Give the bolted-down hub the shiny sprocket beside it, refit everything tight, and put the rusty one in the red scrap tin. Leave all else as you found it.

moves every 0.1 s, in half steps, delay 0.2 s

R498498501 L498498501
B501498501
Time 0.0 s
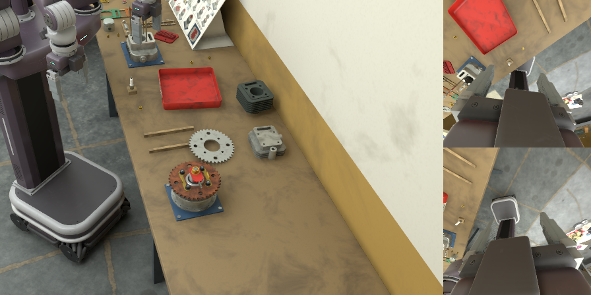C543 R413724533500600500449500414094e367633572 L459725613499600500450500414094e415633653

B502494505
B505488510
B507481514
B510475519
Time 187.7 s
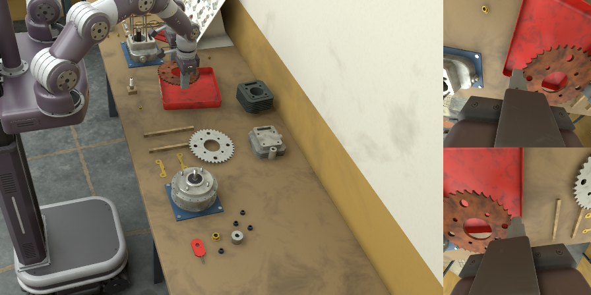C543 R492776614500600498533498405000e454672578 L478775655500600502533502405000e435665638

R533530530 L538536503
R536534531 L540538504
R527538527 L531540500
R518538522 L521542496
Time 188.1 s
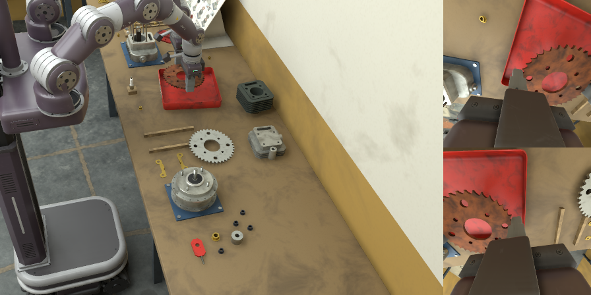C543 R499783617500600498532498405000e459683581 L485783658499600502533502406000e440674641

R507538519 L512542492
R501538515 L505542488
R500528513 L503532487
R500516513 L503520487
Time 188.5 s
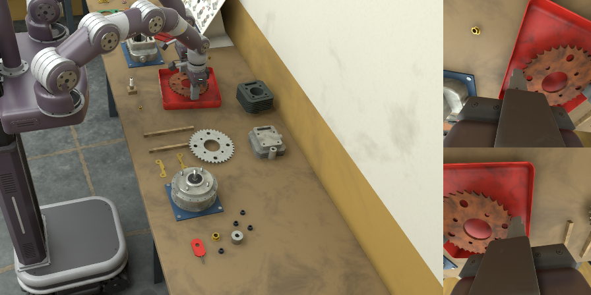C543 R501794618500600498533498405000e461693582 L487793659499600502533502406000e444684642

R498508514 L503512487
R497504513 L503510487
R497498513
hold
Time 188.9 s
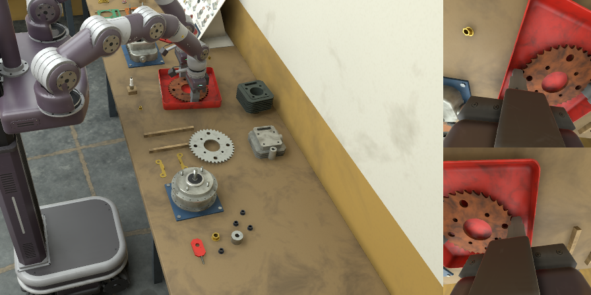C543 R502798618500600498533498405000e461696582 L487798659500600502533502406000e445688642

R501498506 L501496493
R503496501 L500496500
R503494496 L499492503
R504490494 L499488503
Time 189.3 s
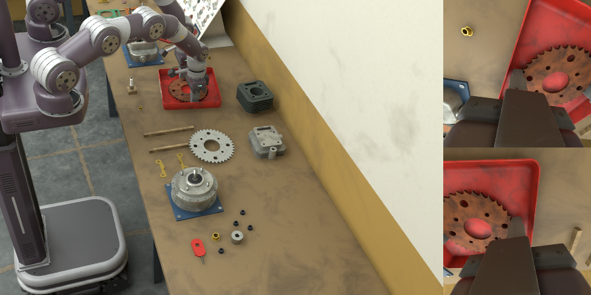C543 R502798618500600499533499405000e462696582 L487798660500600501533501405000e445688643

hold
hold
L497498499
hold
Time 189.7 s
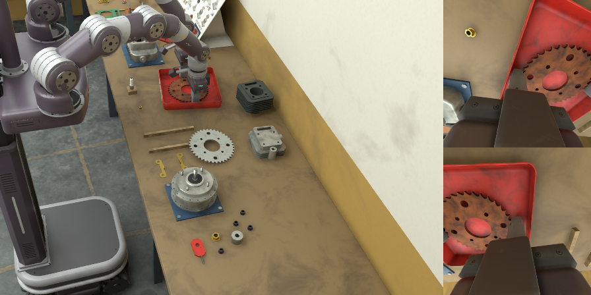C543 R502797617500600501533501405000e462695581 L487797660500600500533500405000e444687644

hold
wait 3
R498496496
L498496496
R498498496
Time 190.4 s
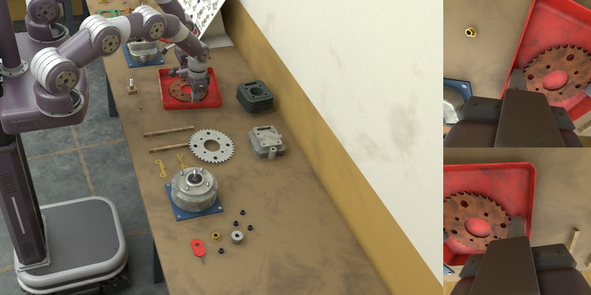C543 R502797617500600501532501405000e462695581 L487797660500600500533500405000e444687644

hold
hold
hold
R499474498 L499478498
R499450498 L499454498
